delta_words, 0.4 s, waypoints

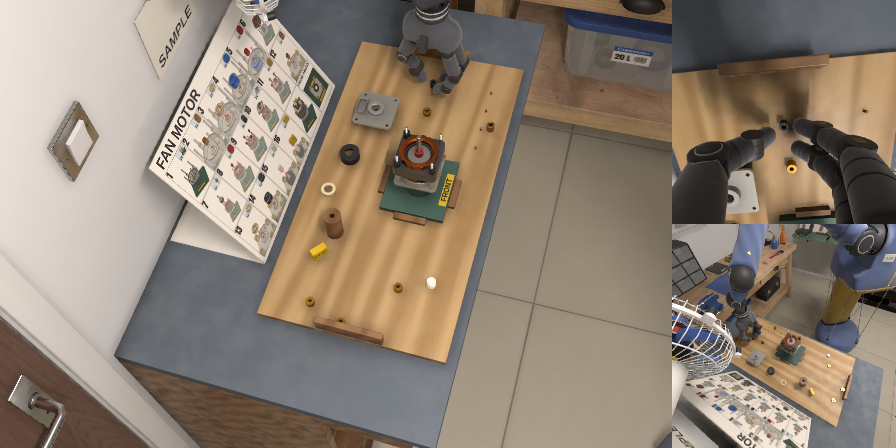R 63 1281 1047, 0 100 0, 89 0 -45, 19, tips 0 -21 177, 15 20 178, -15 20 178. Base. Camera 1330, -9 87 49, 100 10 0

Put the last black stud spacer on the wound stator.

R left 1 down 14 open 1t500500500i500500500m500500500 B500500500
